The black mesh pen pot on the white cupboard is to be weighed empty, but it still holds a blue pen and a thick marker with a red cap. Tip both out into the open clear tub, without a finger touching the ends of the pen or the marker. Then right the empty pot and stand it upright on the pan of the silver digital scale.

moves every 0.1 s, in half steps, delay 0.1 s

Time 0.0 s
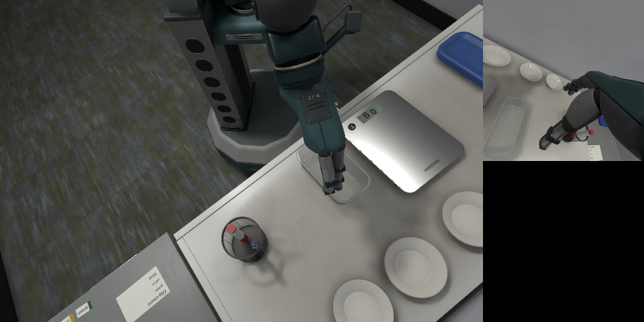C565 R510613298501600500520500402096t515488623i521606624m504606625e483555412

hold
R494502500498504499500
R486504501498508496500
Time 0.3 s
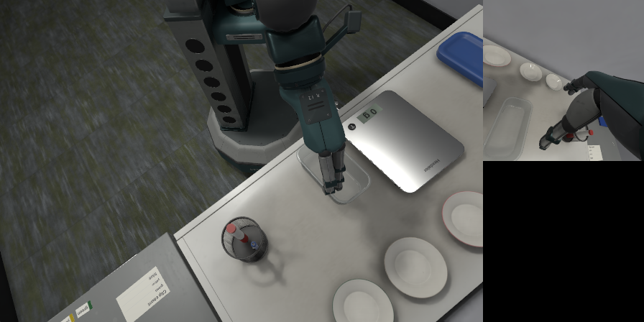C565 R510613298501600500519500402096t515488623i521606624m504606625e483555412

R469508500496518489500
R452514501493528484500
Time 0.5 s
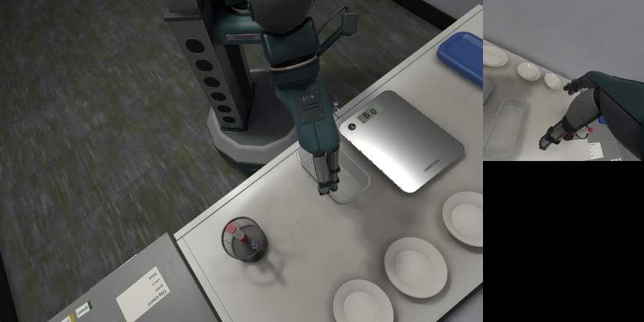C565 R508614298503600499515499401096t515488623i521606624m504606625e482554412

R436518501490536478500
R424522504488544474500
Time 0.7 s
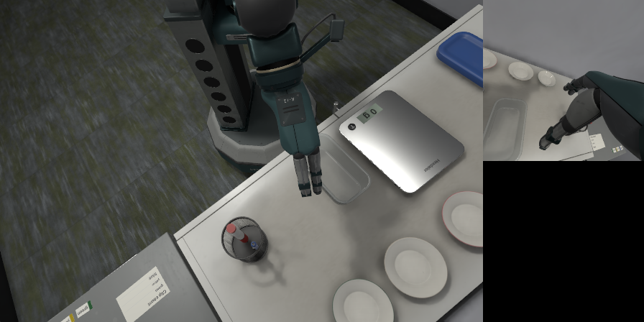C565 R503616298510599495503495400096t515488623i521606624m504606625e480553415

R417524503486546470500
R414526503485546469500
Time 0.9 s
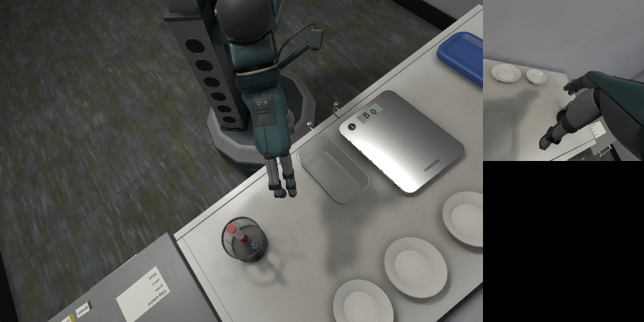C565 R495618298519597488485491402096t515488623i521606624m504606625e478552418

R414526503483544470500
R414528503483544470500
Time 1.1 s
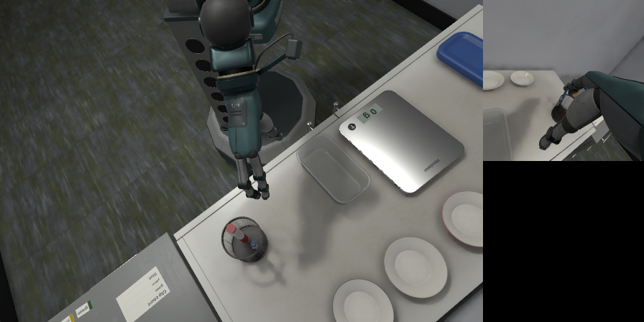C565 R486621298527594478467488406096t515488623i521606624m504606625e476550421

R414526503482544469500
R411528503480542468500
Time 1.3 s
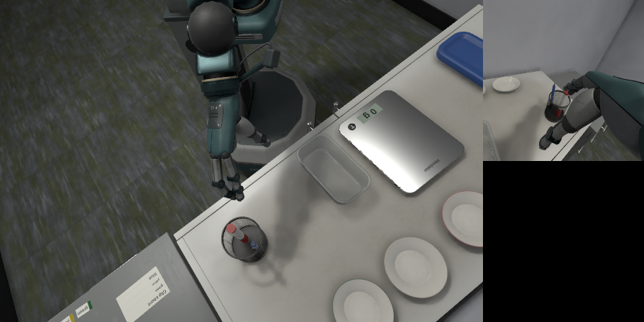C565 R480623298532590470455486412096t515488623i521606624m504606625e474550423

R411530503480542468500
R412530505479540466500
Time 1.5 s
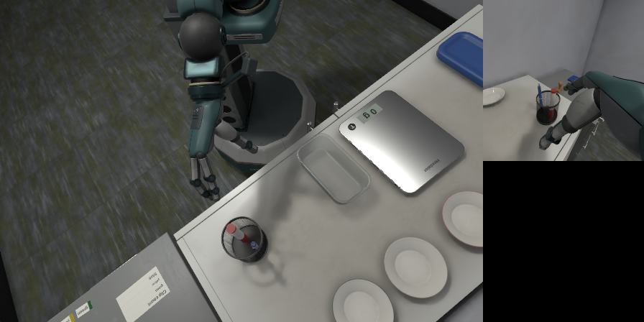C565 R469626297538580455436487424096t515488623i521606624m504606625e473550423

R423534501477536468500
R438540493479530472500
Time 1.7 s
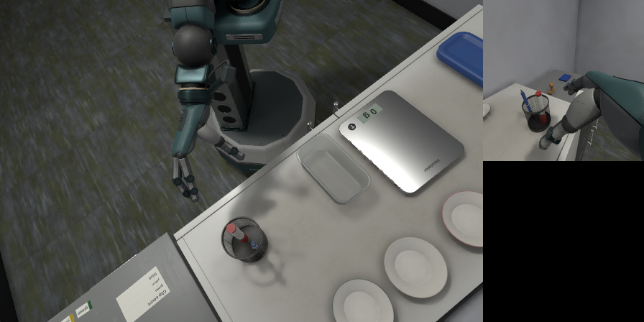C565 R460629297540571442424490435096t515488623i521606624m504606625e471550422

R463548479482520475500
R491556467485512480500
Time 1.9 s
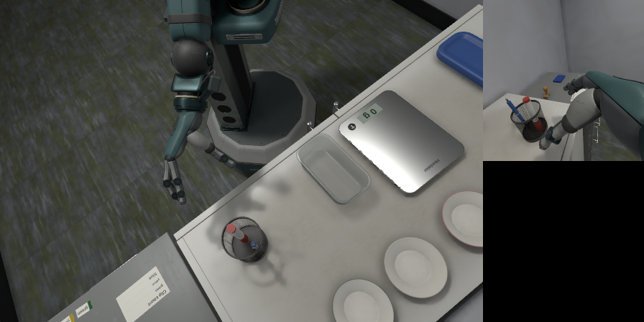C565 R455632296541564435419493442096t515488623i521606624m504606625e469551419

R512558461489504485500
R525556458492500488500
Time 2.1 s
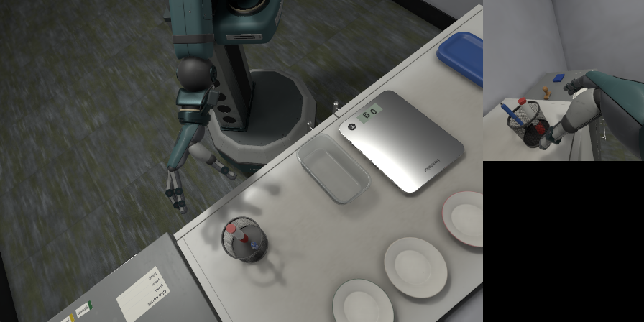C565 R455639292543556429415497447096t515488623i521606624m504606625e468554412

R524542465494500492500
R516530477497500495500
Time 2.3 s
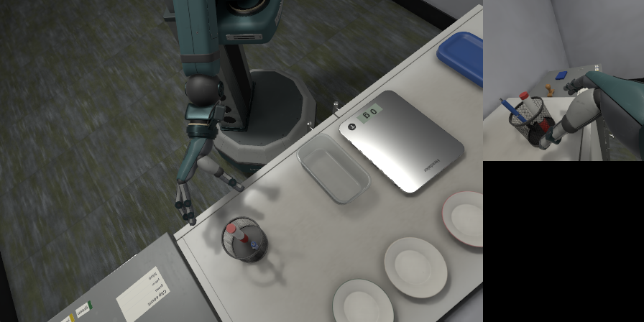C565 R457644288545553428415499447096t515488623i521606624m504606625e467558405

R509514489497500497500
R504506495
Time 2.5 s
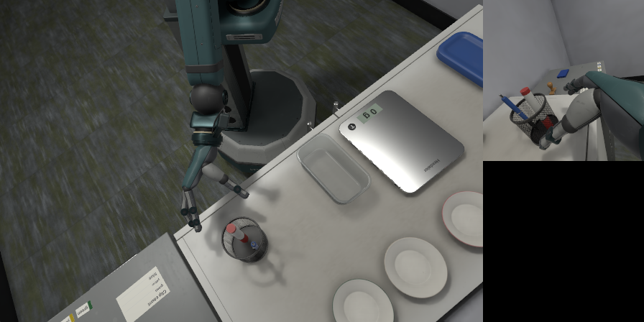C565 R459648285547550427416500446096t515488623i521606624m504606625e467561401

R501500498500500500500
hold
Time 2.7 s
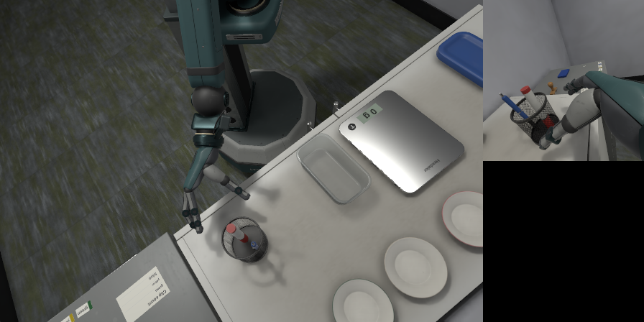C565 R459648285547550427416500446096t515488623i521606624m504606625e467561400

hold
R505502494
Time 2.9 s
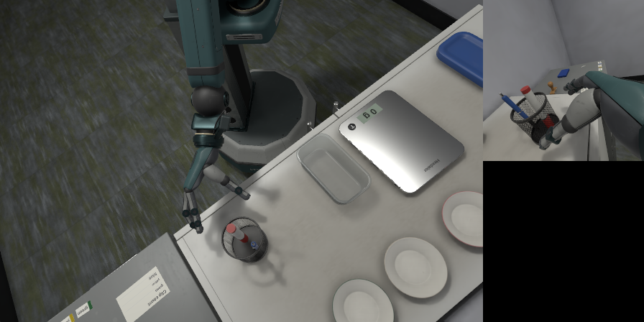C565 R459648285547550427416500446096t515488623i521606624m504606625e467561401

R514510483500498500500m500499500
R525520467500494500500
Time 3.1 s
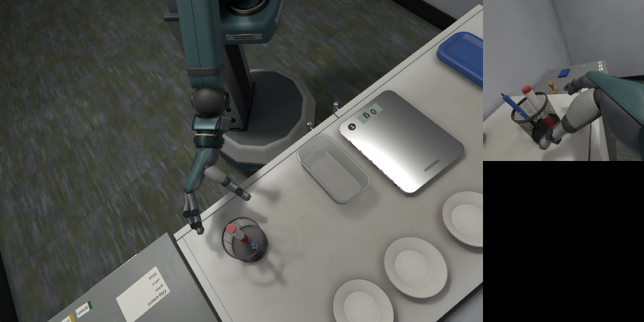C565 R460648284547550427416500446096t515488623i521606624m504606625e468561400

R536530454500492500500t500501500i500499500
R538532451500492500500t500503501i500498501m500499500
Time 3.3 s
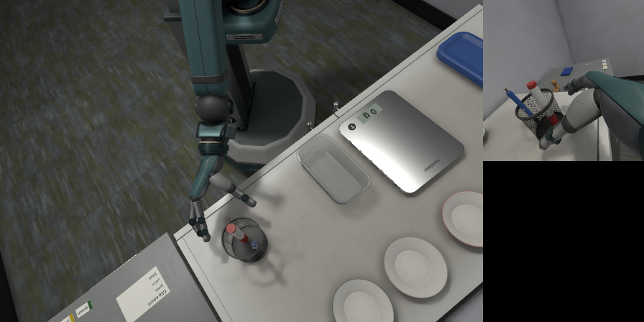C565 R463651279549550428417500444096t515488623i521606624m504606625e468564397

R534530456500494500500t500514503i500491502m500493500
R524522468500496500500t500502501i500498501m500497500
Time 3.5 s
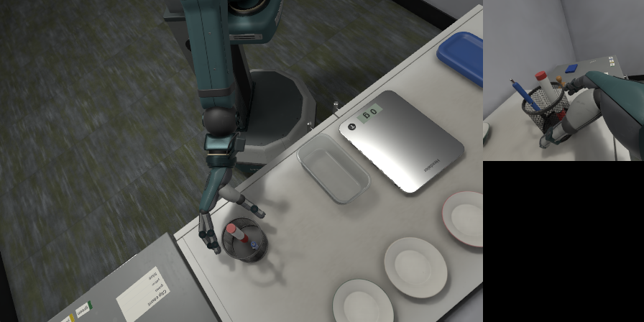C565 R468654274551550430419500442096t515490624i521604625m504605625e469568392

R515514479
R508506491499498502500
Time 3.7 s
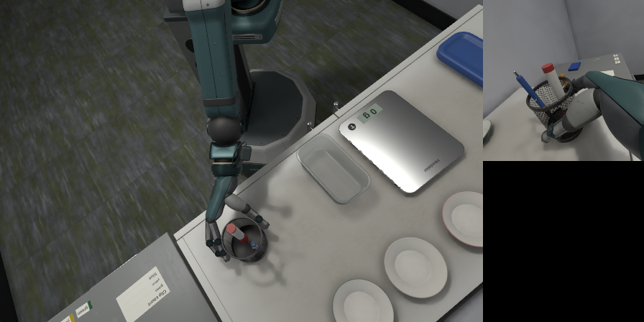C565 R470657271552550431420500440091t515495625i521601626m504601625e470571389

R503502497
R500500500500500500500
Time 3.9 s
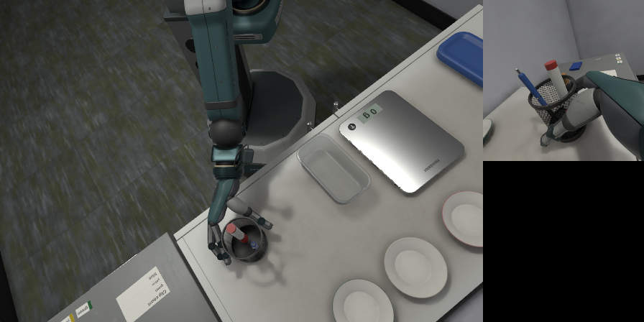C565 R471657270552550431420500440096t515491624i521602625m504602625e470572388

Rt500501500i500501500m500499500
Rt500505500i500497500m500495500
Ri500497500
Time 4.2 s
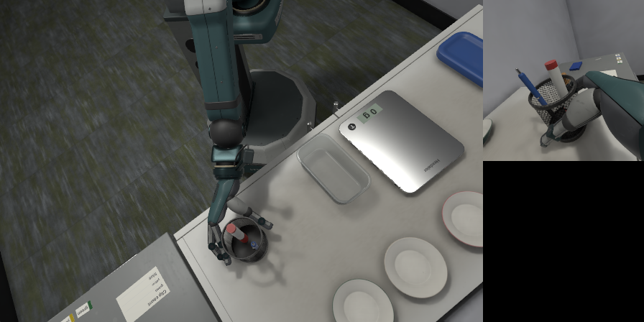C565 R471657270552550431420500440096t515491624i521602625m504602625e470572388

Rt500501500i500501499m500495500
Rt500501501i500503499m500495500
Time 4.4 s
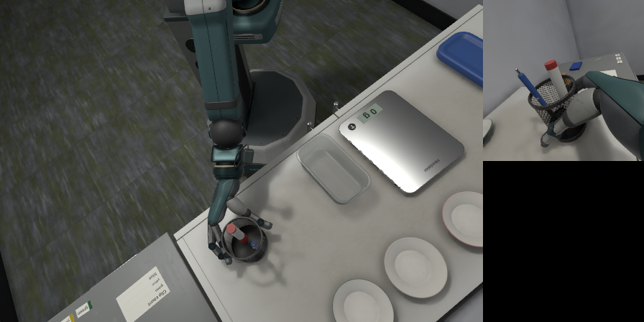C565 R471657270552550431420500440093t515491623i521600626m504598625e470572388

Rm500495500
Rm500495500
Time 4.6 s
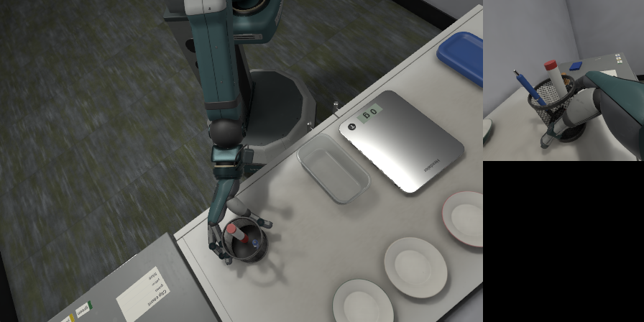C565 R471657270552550431420500440093t515490623i521601626m504597625e470572388

Rm500495500
Rm500495500
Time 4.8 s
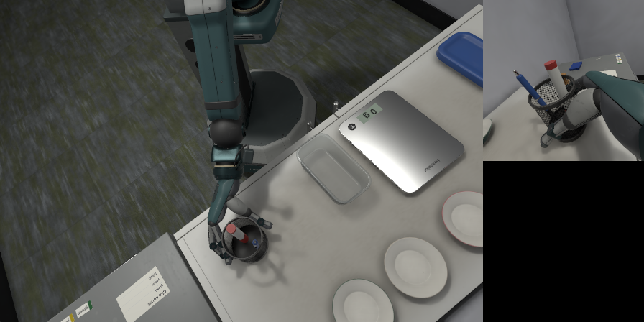C565 R471657270552550431420500440091t515491624i521601626m504593625e470572388

Rt500504501i500499500m500499500
Rt500515503i500493502m500497500
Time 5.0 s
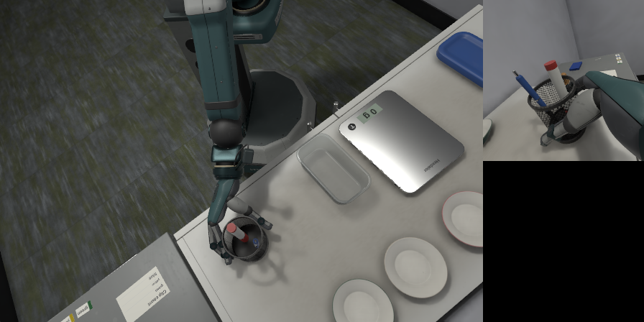C565 R471657270552550431420500440088t515492624i521601626m504590625e470572388

Rt501527503i499485503m500492499
Rt501527502i500486502m500491499
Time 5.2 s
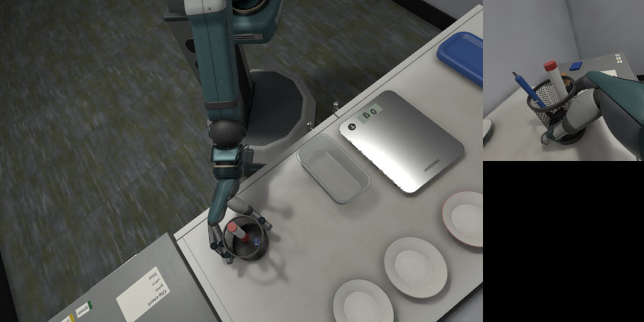C565 R471657270552550431420500440083t515496625i521597627m504590625e470572388

Rt501523501i500486502m500489499
hold
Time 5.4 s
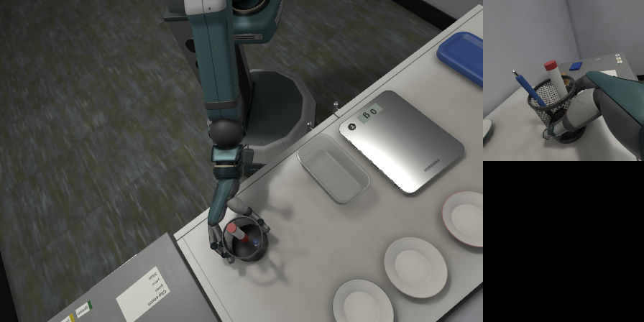C565 R471657270552550431420500440076t515501626i521594627m504590625e470572388

hold
R500490500502498504500
R500478500504496511500
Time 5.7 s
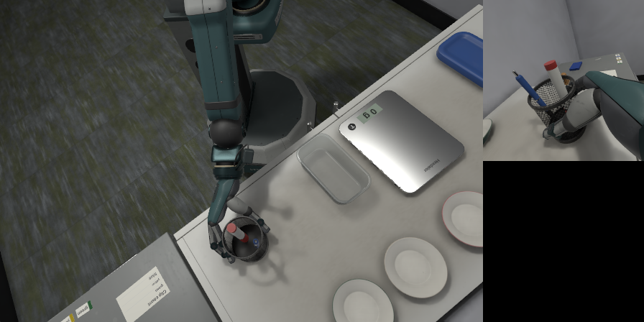C565 R471657270552550431420500440075t515501626i521594628m504590625e470572388

R503462500507490519500
R507454501511486527500
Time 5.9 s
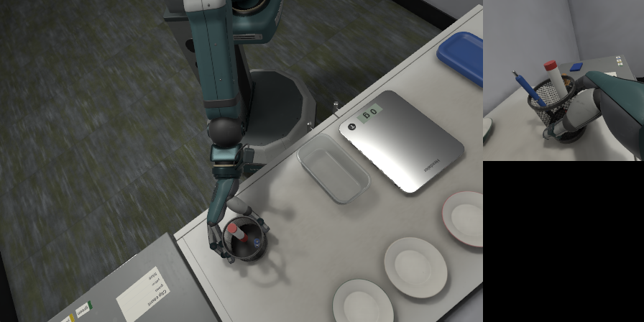C565 R471656270551552432421499439075t515501626i521594628m504590625e470571389

R516452503513480534500
R523458506516474540500
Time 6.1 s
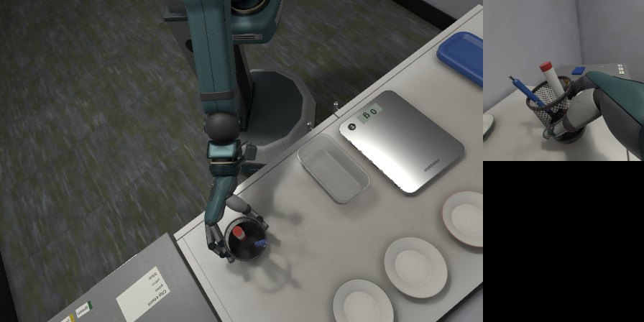C565 R471652270550558436424494436075t515501626i521593628m504589625e471568392

R530468507516470543500m500488498
R536480510517466545500
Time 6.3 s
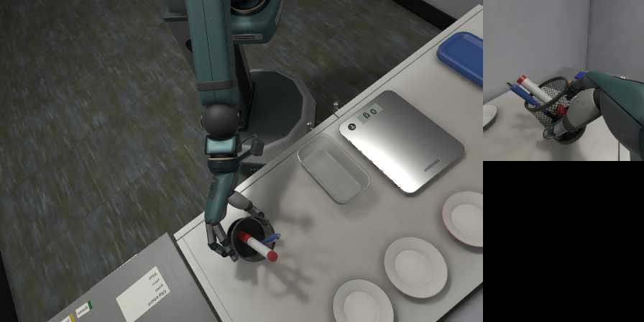C565 R473647271544571445433486427074t515501626i521592628m504589625e472565395

R539486512515464544500
R539486512515464541500
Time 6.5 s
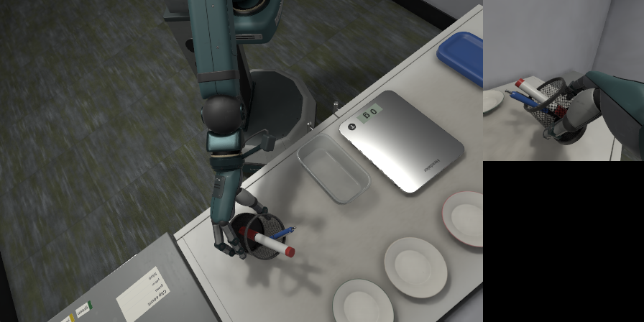C565 R477645273538581455445481419073t515501626i521591628m504589625e473564396

R542486512515464541500
R542488512515462541500
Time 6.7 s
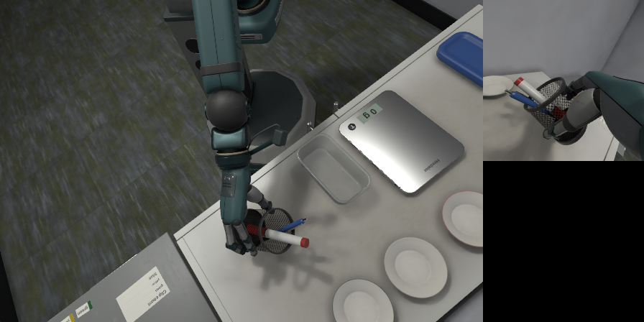C565 R481644274529589465460478411073t515501626i521591628m504589625e474563397

R541488513513460540500
R539488512512460539500t500522500i499492500m501489499
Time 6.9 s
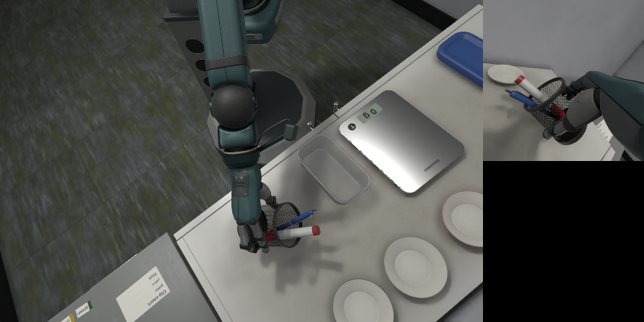C565 R483643275522593471472478406073t515501626i521591628m504589625e476563398

R541488511513458537500
R541490513513458537500
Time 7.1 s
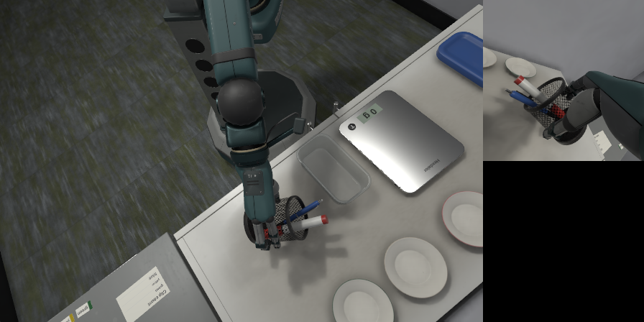C565 R488642277509598480495480402073t515501626i521590628m504589625e477563398

R542490515512456536500
R542490515510456535500
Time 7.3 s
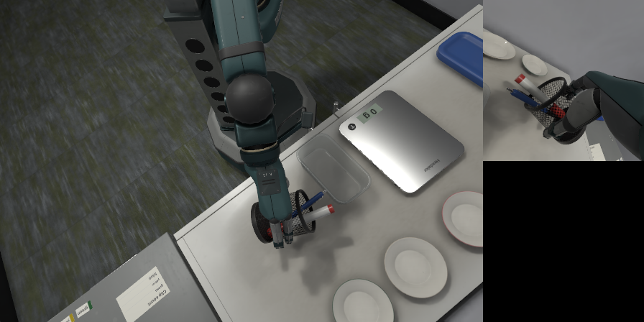C565 R491641278500599485508485402072t515502626i520590628m504589625e479563397

R540492515510454535500
R540492515509454533500
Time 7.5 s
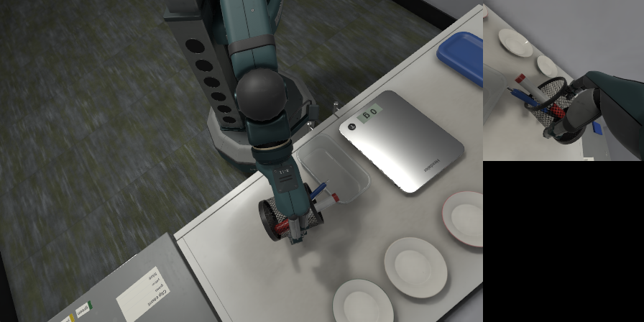C565 R496640281487598488531493405072t515502626i520590628m504589625e481564397

R540490515510454532500
R538490517508454531500
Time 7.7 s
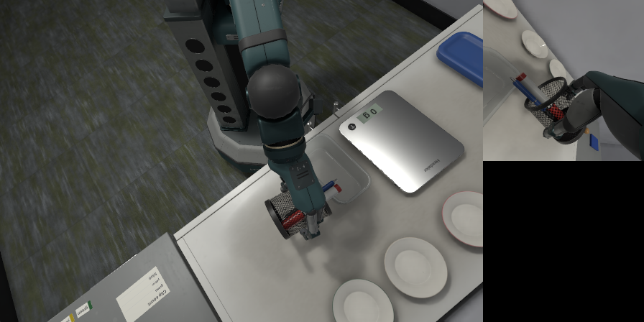C565 R499639282476596488547501412072t515502626i520590628m504589625e483564397

R537494515507452529500
R535496514507452529500
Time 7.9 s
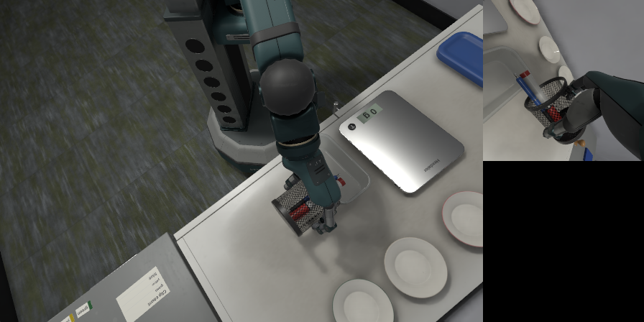C565 R503638284467593486561510422072t515502626i520590628m504589625e484565396

R534498513504452527500t499520500i500493501m500488499
R532500511501452527500
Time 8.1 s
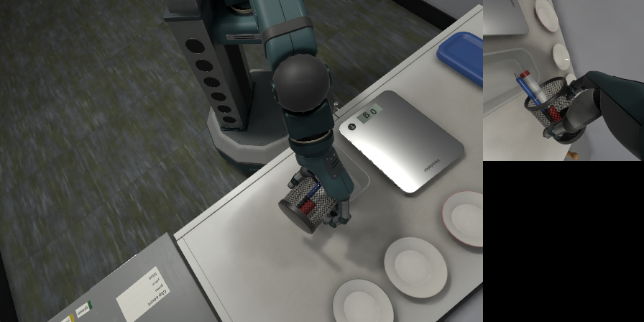C565 R506638285461591483570517431072t515502626i520590628m504589625e486566396

R531502510499452526500
R530504507498454524500
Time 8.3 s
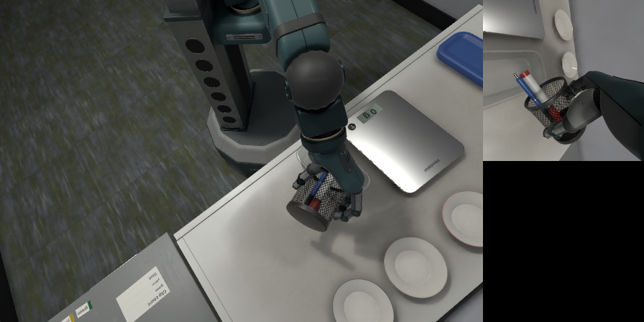C565 R509637286456587477579526445072t515502626i521590628m504589625e488566396

R529504509498454524500
R529502509498452524500
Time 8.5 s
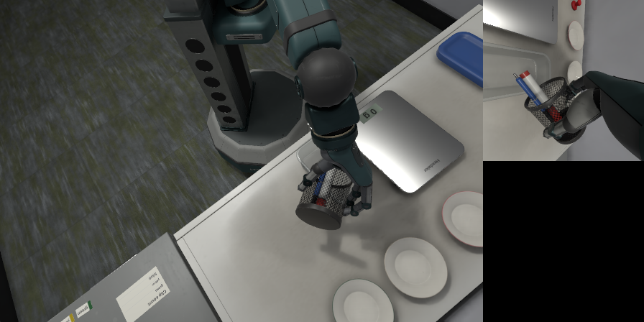C565 R512638286453582468585534460073t515502626i521591628m504589626e489566396

R528502508496452523500
R528504508496454523500t498521500m501487499
